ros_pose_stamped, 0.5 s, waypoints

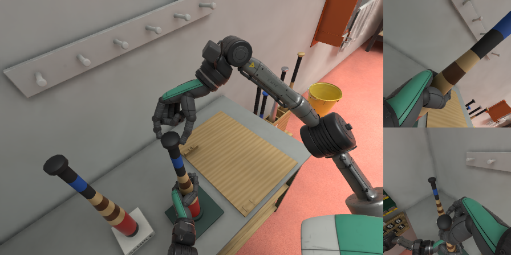R 540 59 491, -35 57 -74, 86 51 -1, 25, tips 15 21 125, 15 78 125, 6 44 74, -10 40 66, -21 39 59. L 545 16 220, 21 -97 -11, -98 -21 -1, 0, tips 18 -52 118, 22 -61 122, 5 -41 108, -12 -88 122, -39 -108 100. Base. Camera 265 175 839, 57 -35 -75, -63 -77 -11
right_pose: {position: {x: 0.5405, y: 0.0589, z: 0.4907}, orientation: {x: -0.463, y: -0.811, z: -0.174, w: 0.313}}
right_gripper: {position: 0.0251}
right_thumb: {thumb_x: 0.0150, thumb_y: 0.0209, thumb_z: 0.1245}
right_index: {index_x: 0.0152, index_y: 0.0779, index_z: 0.1253}
right_middle: {middle_x: 0.0063, middle_y: 0.0440, middle_z: 0.0740}
right_ring: {ring_x: -0.0096, ring_y: 0.0400, ring_z: 0.0657}
right_little: {little_x: -0.0211, little_y: 0.0389, little_z: 0.0594}
left_pose: {position: {x: 0.5449, y: 0.0157, z: 0.2204}, orientation: {x: 0.576, y: -0.472, z: 0.522, w: 0.415}}
left_gripper: {position: 0.0000}
left_thumb: {thumb_x: 0.0183, thumb_y: -0.0523, thumb_z: 0.1180}
left_index: {index_x: 0.0219, index_y: -0.0606, index_z: 0.1224}
left_middle: {middle_x: 0.0050, middle_y: -0.0415, middle_z: 0.1082}
left_ring: {ring_x: -0.0123, ring_y: -0.0876, ring_z: 0.1217}
left_little: {little_x: -0.0393, little_y: -0.1077, little_z: 0.0999}
base: {forward: 0.0000, left: 0.0000, turn_left: 0.000}

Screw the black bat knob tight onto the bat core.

right_pose: {position: {x: 0.5373, y: 0.0593, z: 0.4886}, orientation: {x: -0.752, y: -0.554, z: -0.286, w: 0.215}}
right_gripper: {position: 0.0067}
right_thumb: {thumb_x: 0.0165, thumb_y: 0.0426, thumb_z: 0.1194}
right_index: {index_x: 0.0172, index_y: 0.0556, index_z: 0.1211}
right_middle: {middle_x: 0.0063, middle_y: 0.0441, middle_z: 0.0697}
right_ring: {ring_x: -0.0096, ring_y: 0.0400, ring_z: 0.0627}
right_little: {little_x: -0.0201, little_y: 0.0389, little_z: 0.0564}
left_pose: {position: {x: 0.5450, y: 0.0156, z: 0.2186}, orientation: {x: 0.576, y: -0.468, z: 0.522, w: 0.420}}
left_thumb: {thumb_x: 0.0193, thumb_y: -0.0711, thumb_z: 0.1077}
left_index: {index_x: 0.0207, index_y: -0.0481, index_z: 0.1173}
left_middle: {middle_x: 0.0050, middle_y: -0.0374, middle_z: 0.1056}
left_ring: {ring_x: -0.0124, ring_y: -0.0870, ring_z: 0.1216}
left_little: {little_x: -0.0395, little_y: -0.1079, little_z: 0.1004}
